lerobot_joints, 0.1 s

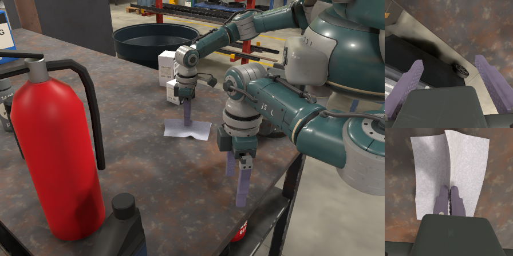R joints 61 52 -80 78 75 -73 46, 367 -301 911, 0 0 -100, -32 -95 0, 3. L joints 72 39 -78 110 77 -94 69, 317 135 1011, 0 0 -100, 0 -100 0, 80. Torso joints 667. Camera 467 591 1440, -11 -84 -53, -99 13 1
{"right_j1.pos": 60.9, "right_j2.pos": 51.9, "right_j3.pos": -80.4, "right_j4.pos": 77.9, "right_j5.pos": 75.0, "right_j6.pos": -73.4, "right_j7.pos": 45.5, "right_grip.pos": 3, "left_j1.pos": 71.5, "left_j2.pos": 39.3, "left_j3.pos": -78.4, "left_j4.pos": 109.8, "left_j5.pos": 76.5, "left_j6.pos": -94.4, "left_j7.pos": 68.5, "left_grip.pos": 100, "t1.pos": 666.9}

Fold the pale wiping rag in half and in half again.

{"right_j1.pos": 63.9, "right_j2.pos": 54.6, "right_j3.pos": -79.1, "right_j4.pos": 81.4, "right_j5.pos": 76.5, "right_j6.pos": -77.5, "right_j7.pos": 42.2, "right_grip.pos": 7, "left_j1.pos": 71.5, "left_j2.pos": 39.3, "left_j3.pos": -78.4, "left_j4.pos": 109.8, "left_j5.pos": 76.5, "left_j6.pos": -94.4, "left_j7.pos": 68.5, "left_grip.pos": 100, "t1.pos": 667.0}
